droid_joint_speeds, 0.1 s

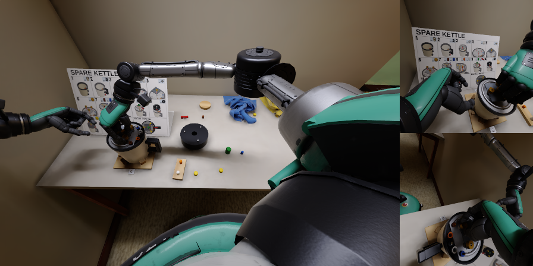R joints 85 28 -91 81 113 -59 -53, 485 14 169, 0 0 -100, -13 99 0, 0, tips 6 36 124, 25 56 125, 7 45 70, -10 42 61, -21 40 56. L joints 59 38 -54 67 110 -60 -7, 575 109 182, -34 -62 -70, -87 49 -1, 22, tips 15 -21 124, 15 -72 125, 6 -43 74, -10 -40 66, -21 -39 60. Torso joints 316. Base. Head -32 48. Camera 91 -42 567, 52 -35 -77, -53 -85 3

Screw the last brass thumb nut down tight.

[0.00, 0.00, 0.00, 0.00, 0.00, 0.00, 0.00, 1.00, 0.000, 0.000, 0.000, -0.012, -0.001, -0.004, 0.000, 0.000, 0.000, 0.000, 0.000, 0.000, 0.000, 0.000, 0.000, 0.00, 0.00, 0.00, 0.00, 0.00, 0.00, 0.00, 0.77, 0.000, 0.000, 0.000, 0.000, 0.000, 0.000, 0.000, 0.000, 0.000, 0.000, 0.000, 0.000, 0.000, 0.000, 0.000, 0.000, 0.000, 0.000, 0.00, 0.00, 0.00]
